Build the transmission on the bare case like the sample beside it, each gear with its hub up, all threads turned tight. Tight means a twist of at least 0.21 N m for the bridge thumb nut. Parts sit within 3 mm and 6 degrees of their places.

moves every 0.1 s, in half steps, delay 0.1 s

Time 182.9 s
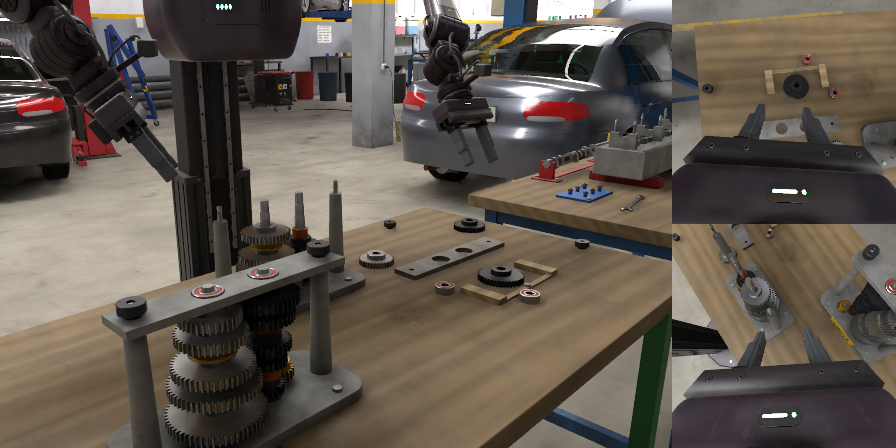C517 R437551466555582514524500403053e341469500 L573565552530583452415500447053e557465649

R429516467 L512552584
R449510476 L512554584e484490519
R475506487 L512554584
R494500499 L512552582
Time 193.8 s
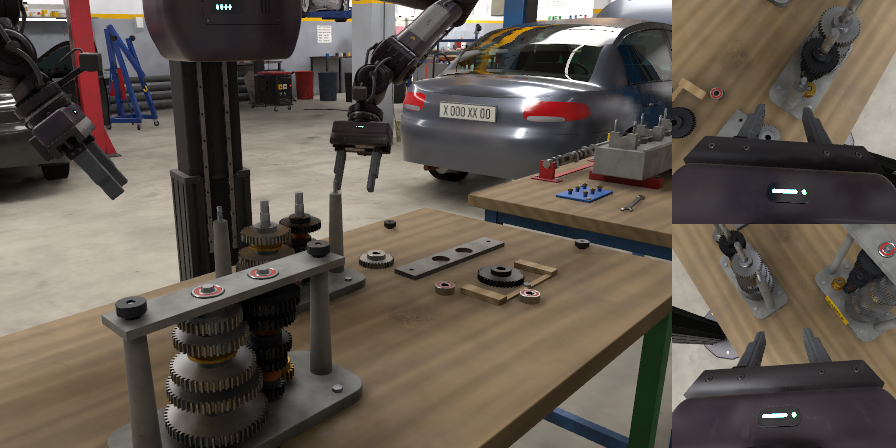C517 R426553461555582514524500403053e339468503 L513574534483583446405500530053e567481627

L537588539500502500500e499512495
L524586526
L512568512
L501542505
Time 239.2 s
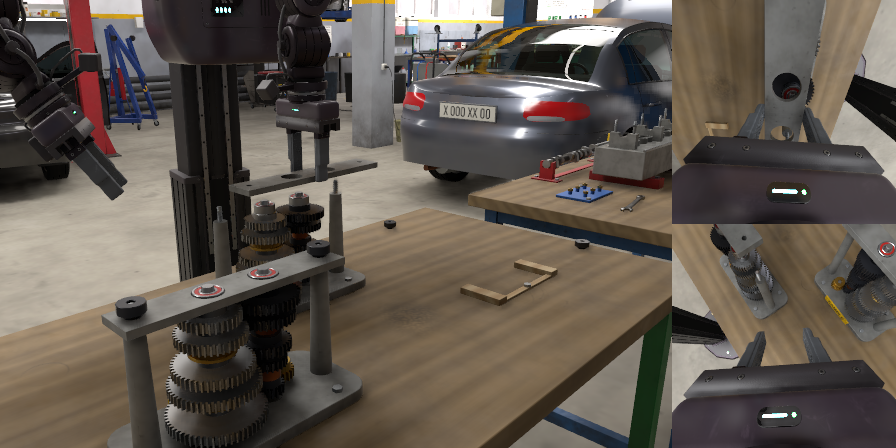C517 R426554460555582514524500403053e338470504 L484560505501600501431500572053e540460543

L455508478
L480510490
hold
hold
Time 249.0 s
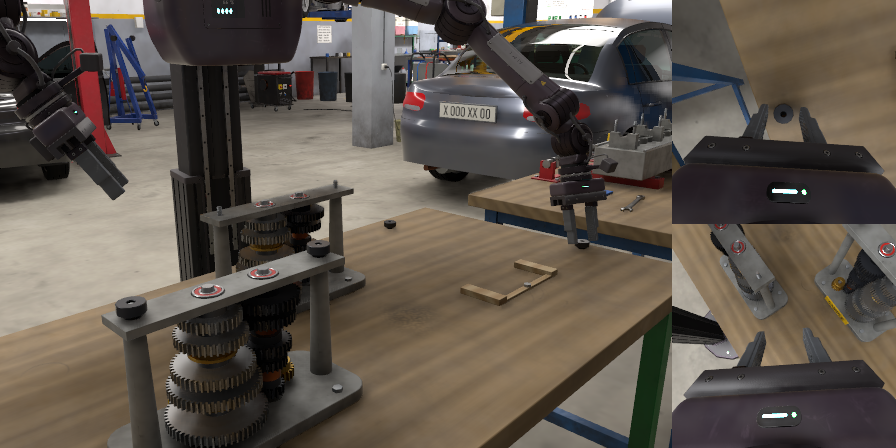C517 R426553461555582514524500403053e338470504 L633610562511596473407500463044e568494601

hold
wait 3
L497498501500500500460
L497498501498500499460
L497498501498500499460
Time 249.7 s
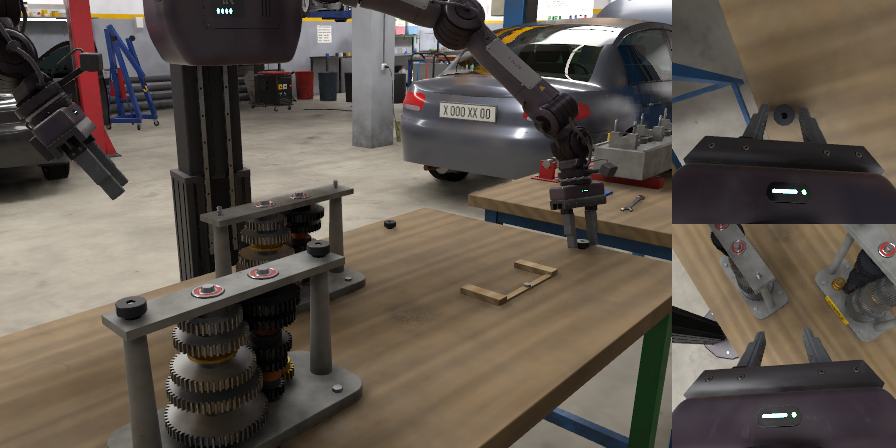C517 R426553461555582514524500403053e338470504 L633611562511596473407500462044e568495601

hold
L499496502500500500461
hold
hold
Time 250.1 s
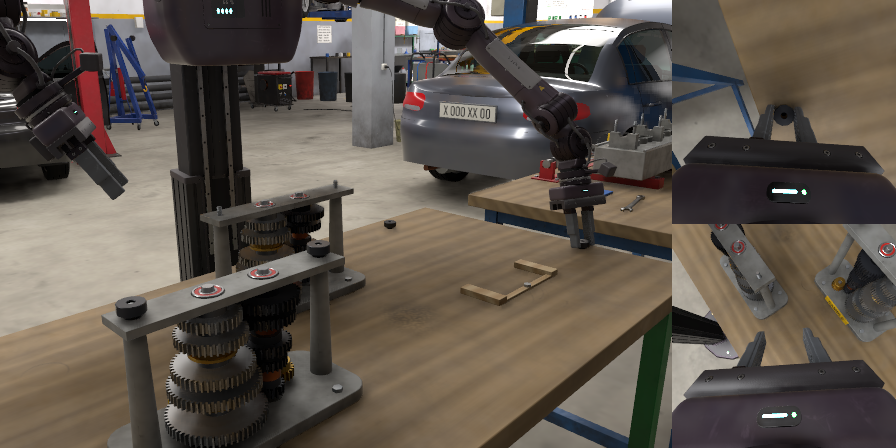C517 R426553461555582514524500403053e338470504 L633611561511596473407500463027e568495601

hold
L495484501500502500500
L488458497
L466444487500506500500
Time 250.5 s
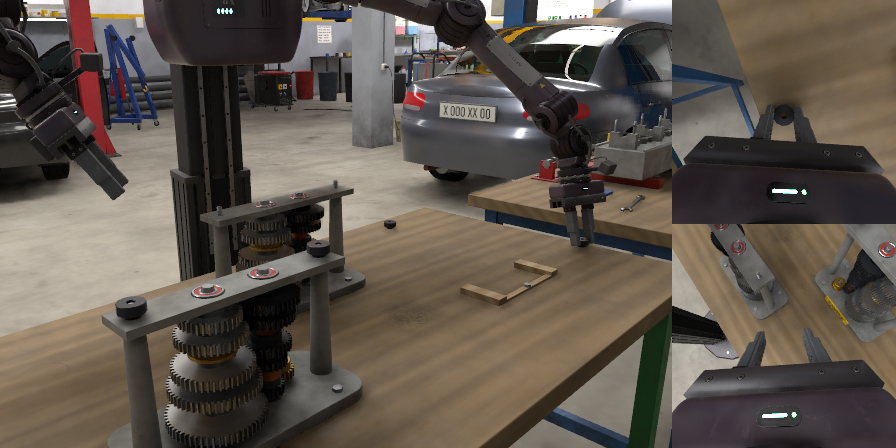C517 R426553461555582514524500403053e338470504 L632607561511596473407500463027e569490605

L434446474500512500500
L414454465500516500500e508450537
L406460458499518502500
L403464456501518503500
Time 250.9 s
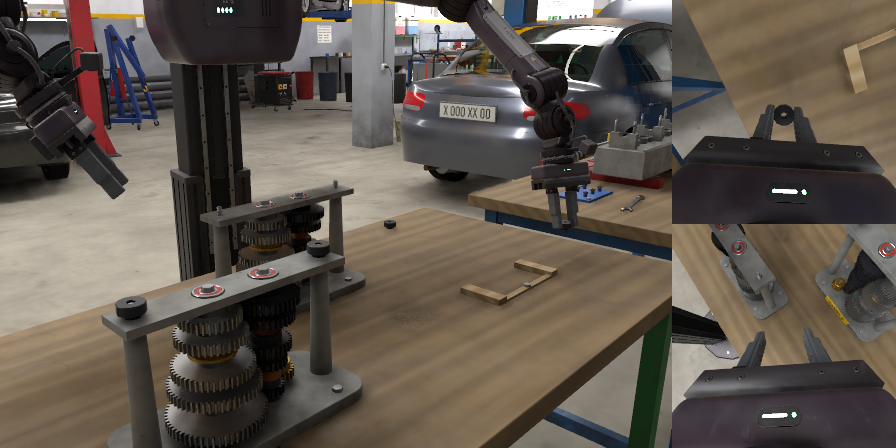C517 R426553461555582514524500403053e339469504 L615597553508595471403500474027e571479615

L405466457502518501500
L406464458500518500500
L405464457499518502500
L405464457499520502500
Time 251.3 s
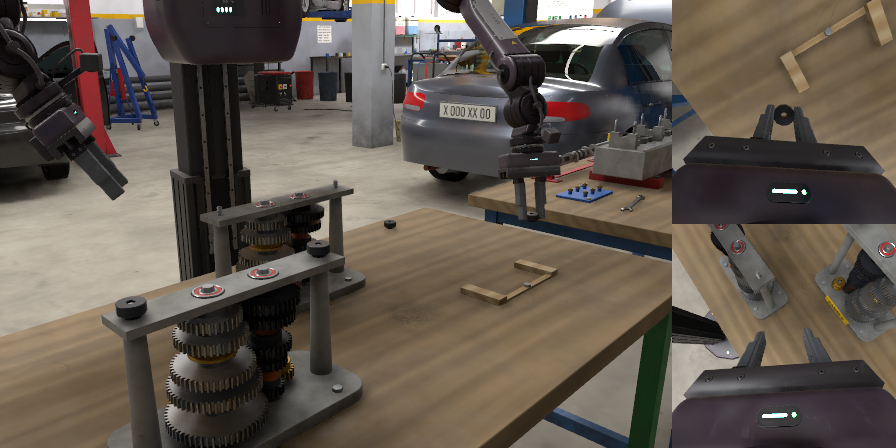C517 R426553461555582514524500403053e339469504 L594589544504596471401500488027e570475619

L405464460500520500500
L406464458500518500500e504488486
L406464458499518502500e505488475
L406464458499518502500
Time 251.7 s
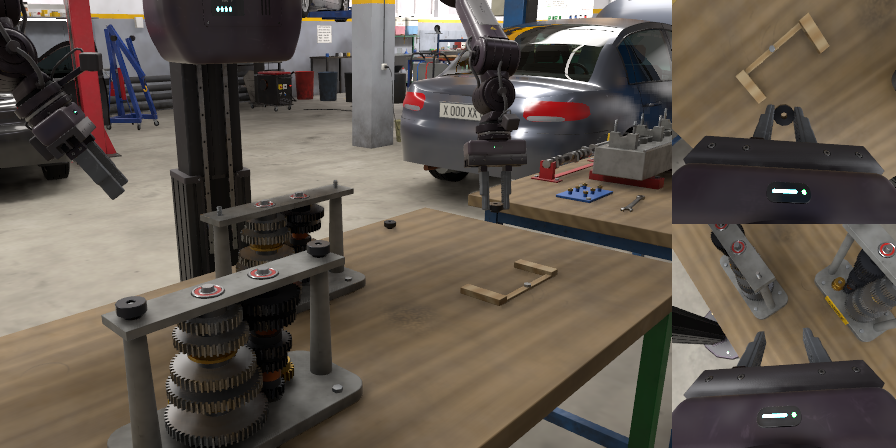C517 R426553461555582514524500403053e339469504 L573581534499596471400500502027e571473617

L405466460500518500500
L405464460500518500500
L408464459500518500500
L405464460500518500500
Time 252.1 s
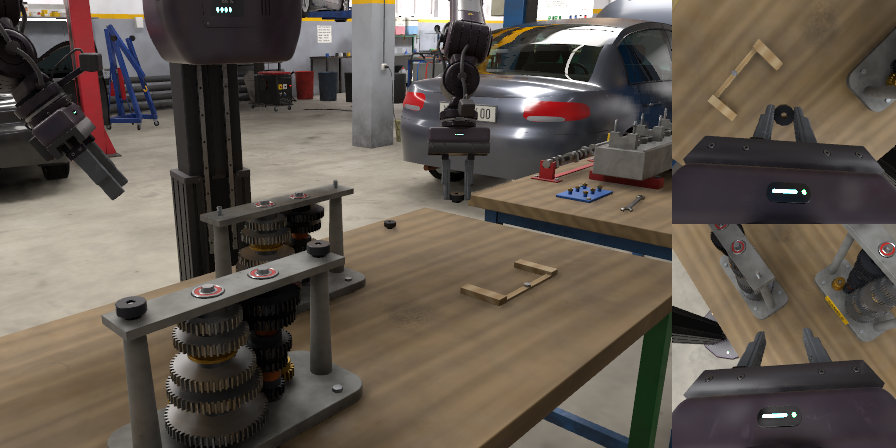C517 R426553461555582514524500403053e339469504 L554574525496596471401500515027e572472612

L405464460500518500500
L407466461500520500500e496488425
L408466459499520502500e492486423
L405468460499518502500e490488419
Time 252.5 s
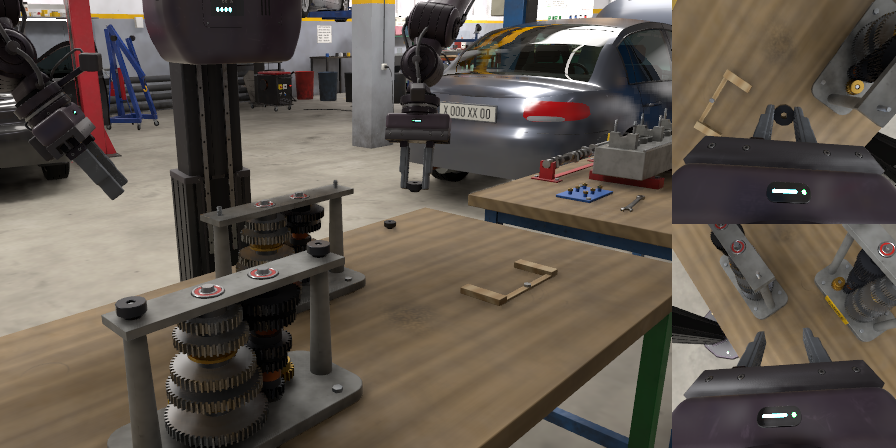C517 R426553460555582514524500403053e339469504 L534567516492596472404501529027e572471598

L404470459500518500500
L405474460500518500500
L404478459500518500500
L404482459499518502500
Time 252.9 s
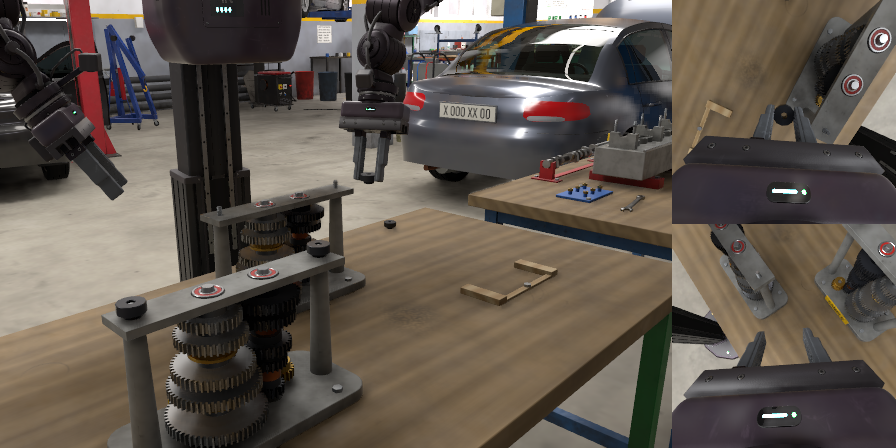C517 R426554460555582514524500403053e339469504 L512561506488596473409500542027e568468579

L404486459499520502500
L404490459500520500500
L404492459500518500500
L403496460500518500500e433500420
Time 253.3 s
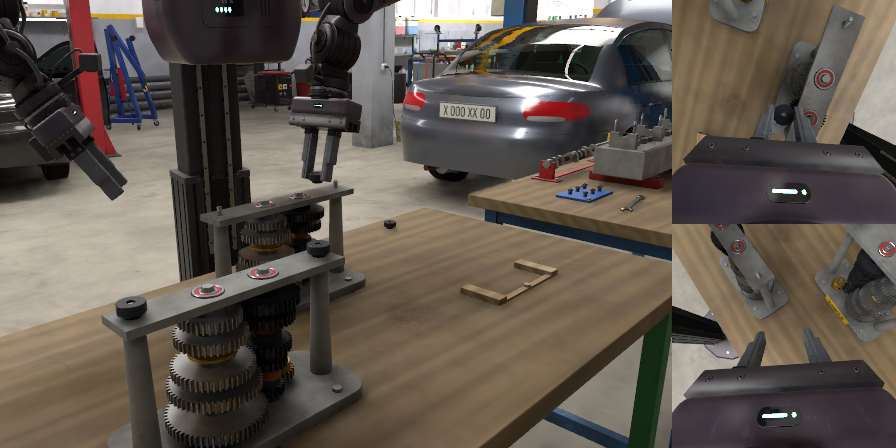C517 R426554460555582514524500403053e338469504 L490558496484596476417500555027e558469560

L403496460499520502500e429496427
L405498460497520501500e425500434
L407498461497518501500e418508442
L422502467500514500500
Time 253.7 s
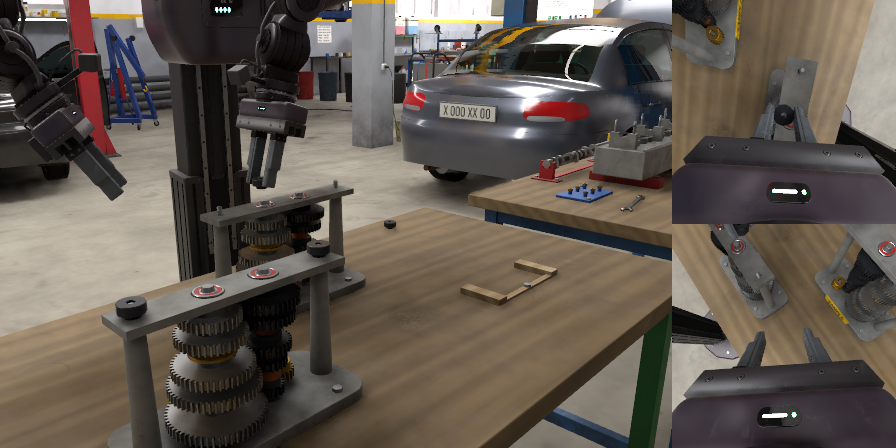C517 R426554460555582514524500403053e338469504 L468558486480596478426500567027e542469544

L450508479500510500500
L476510493499506502500
L495504501
hold
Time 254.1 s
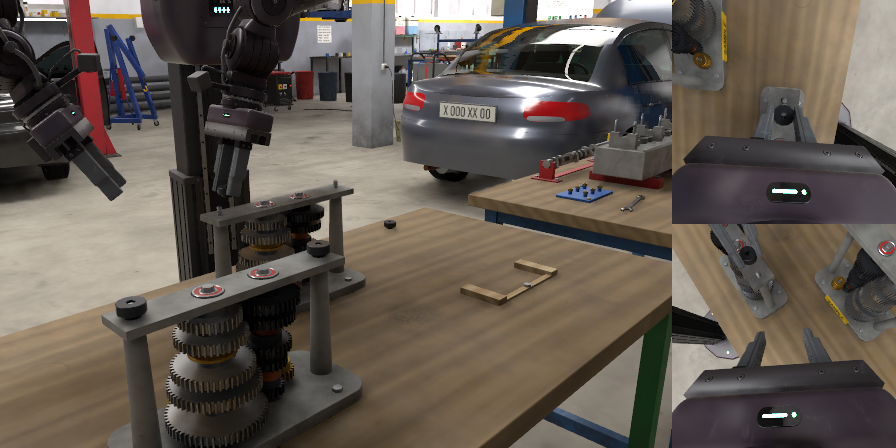C517 R425554460555582514524500403053e338469504 L458560482479596480431500572027e531471537

hold
hold
L499498502
hold
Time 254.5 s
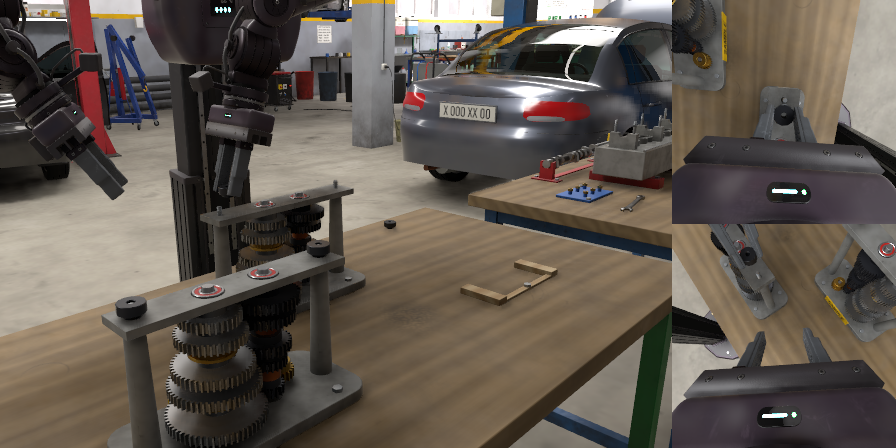C517 R426553460555582514524500403053e338469504 L458560482479596480431500572027e531471537

hold
hold
hold
hold
L493502496
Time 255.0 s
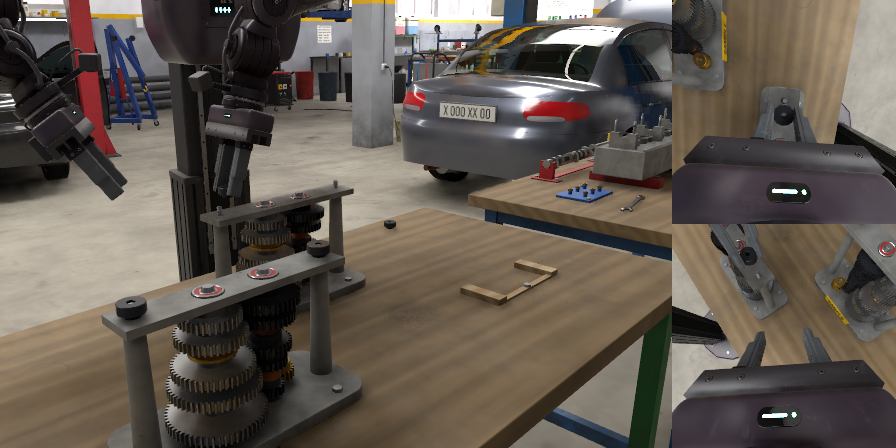C517 R426553460555582514524500403053e338469504 L458560482479596480431500572027e531471537

L487506490
L485506491
L488506493
L495508497
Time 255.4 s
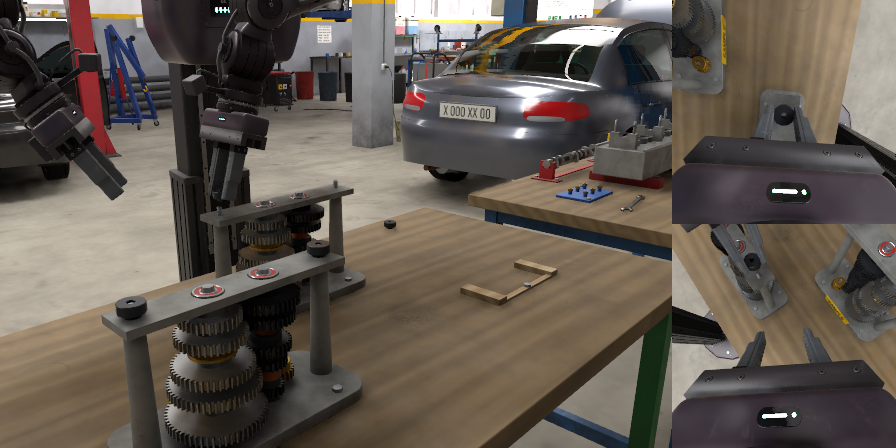C517 R426554460555582514524500403053e338469504 L455562479479596480431500572027e527472535

L499508502
L501508503
L501508503
hold
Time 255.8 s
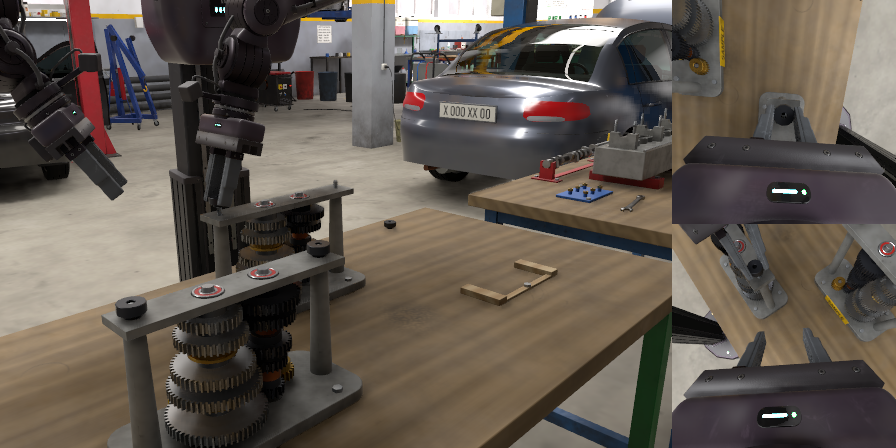C517 R426553460555582514524500403053e338469504 L455564479479596480431500572027e526473535

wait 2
L502498504
hold
L504498505
L503498507
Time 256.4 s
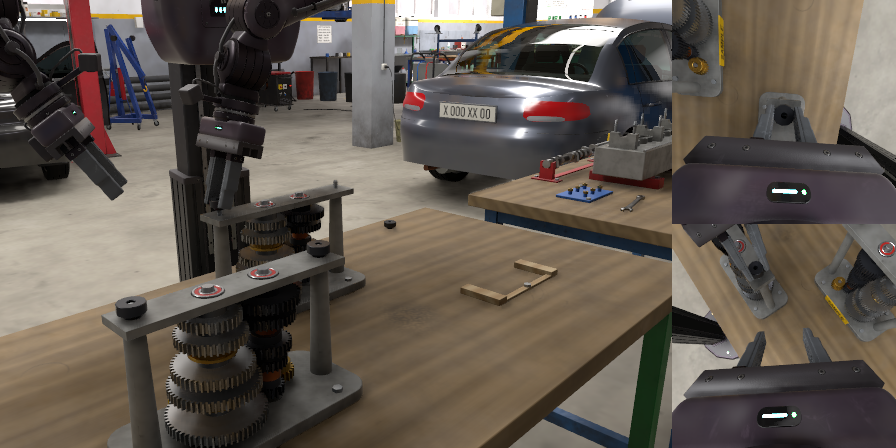C517 R426553460555582514524500403053e338469504 L455564479479596480431500572027e527473535

hold
hold
L504504505
L504508505
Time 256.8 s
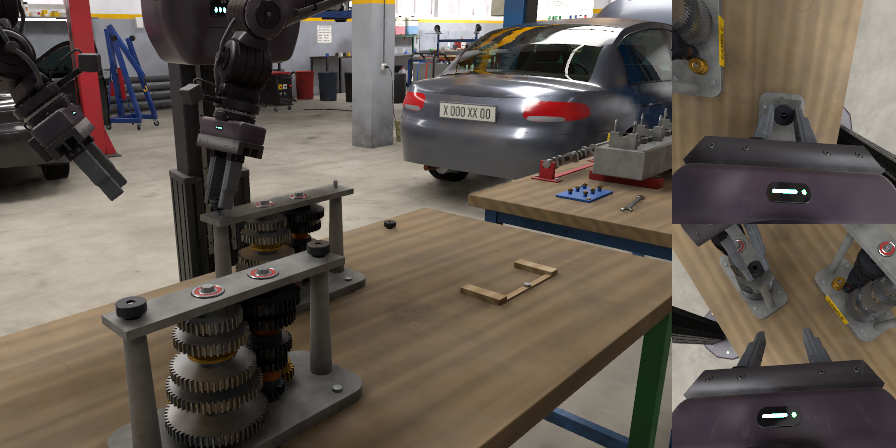C517 R426554460555582514524500403053e338469504 L455564479478595480431500572027e527473535

L504508505
hold
hold
L504500505501500498517
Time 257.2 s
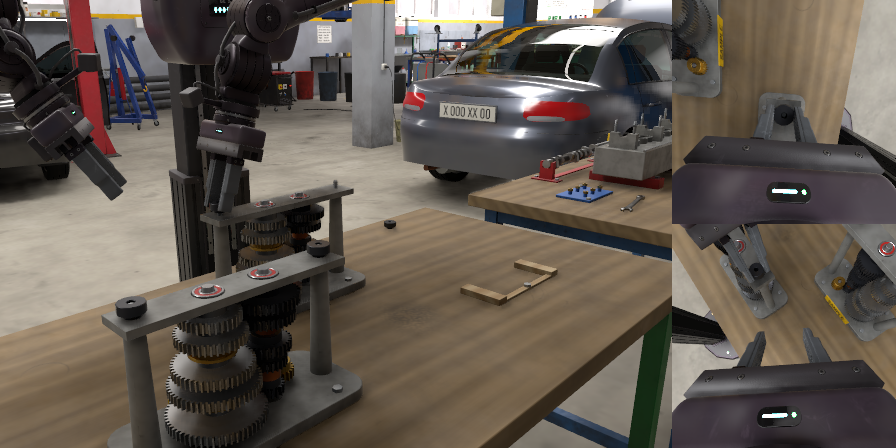C517 R426554460555582514524500403053e338469504 L455566479478595480431500572027e527474535

hold
hold
hold
hold
hold
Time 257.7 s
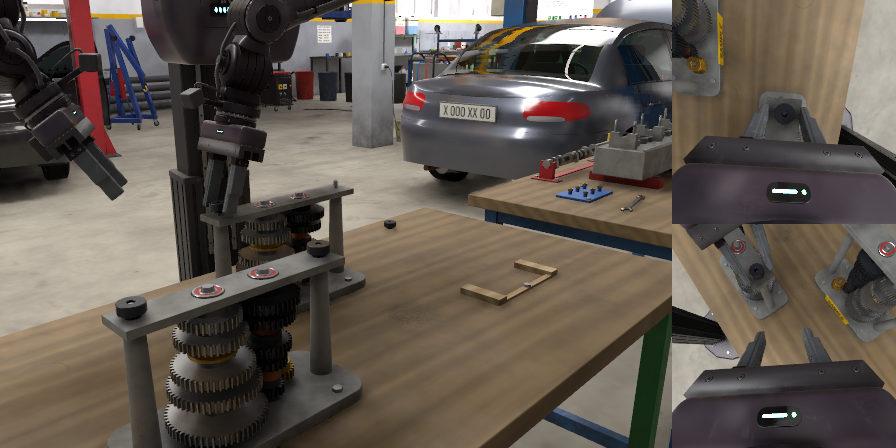C517 R426553460555582514524500403053e339469504 L456566479479596480431500572044e527474535

L500496504
L506476513500496500500
L517456526500492500500
L534456553503482499500
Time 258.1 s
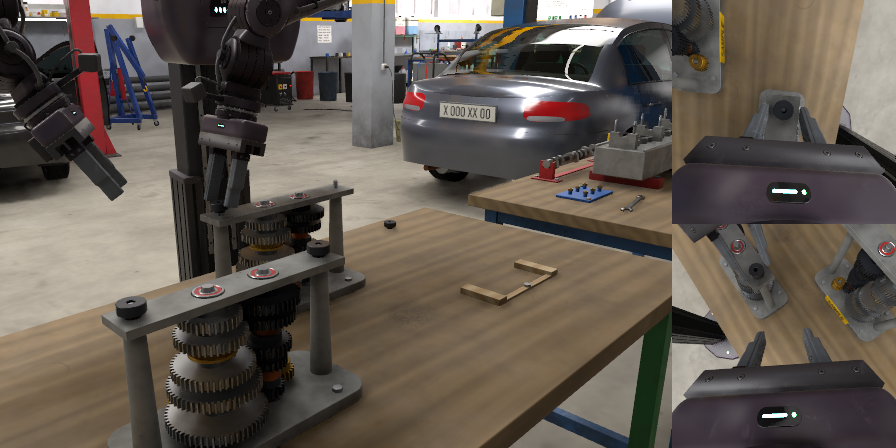C517 R426554460555582514524500403053e338469504 L457561482480596479428500570044e530471536

L549466578506472501500
L557472588506466501500
L559476589507464500500
L558486586509466501500
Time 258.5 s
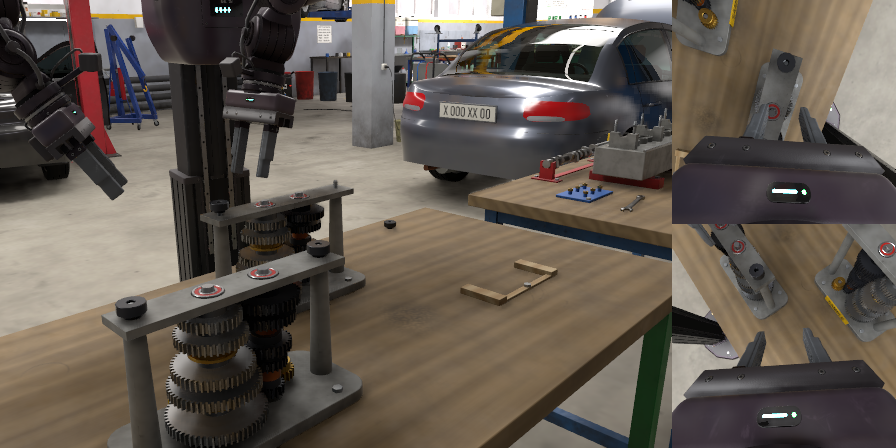C517 R426553461555582514524500403053e338469504 L469554499484596479414497550044e544469545

L559496584509466501500
L563508582507464500500
L565518578507464500500
L569526576509466501500e543508561
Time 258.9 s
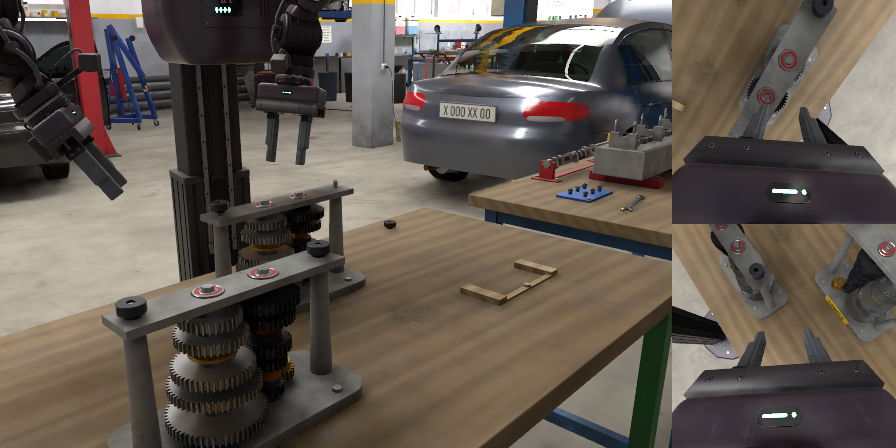C517 R426554460555582514524500403053e338469504 L483556517489598481403494525044e556471558

L571532573509466501500
L570536570507466500500
L567540571507466500500
L567540571507466500500
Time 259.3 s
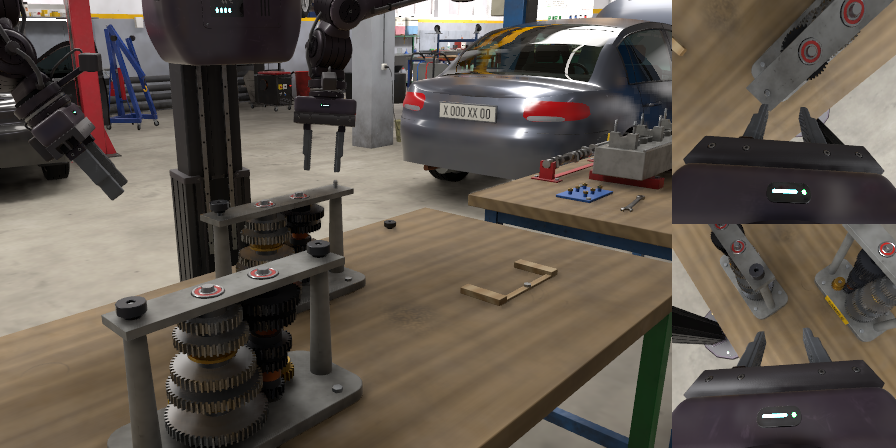C517 R426553460555582514524500403053e338470504 L498564532493599484400493498044e566474575

L568540569507466500500
L569540572507464500500
L565540574507466500500e516506598
L560542578507468500500e510498597
